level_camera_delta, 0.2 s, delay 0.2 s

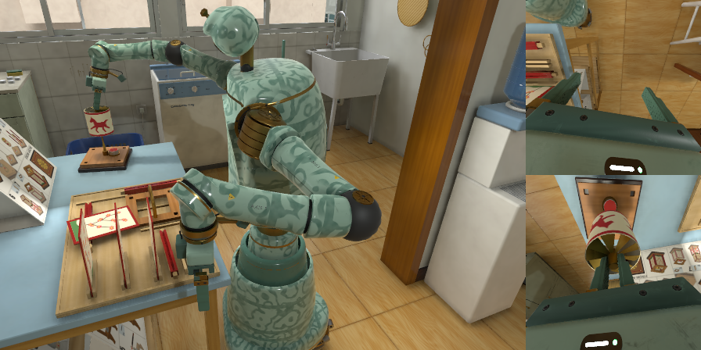R -666 464 1407, -25 96 -11, 41 0 -91, 17. L -112 541 535, -1 100 1, 15 1 -99, 110. Base. Camera 717, 1 48 88, 100 -2 0

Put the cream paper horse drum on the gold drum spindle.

R500510500500500500483 L500500500
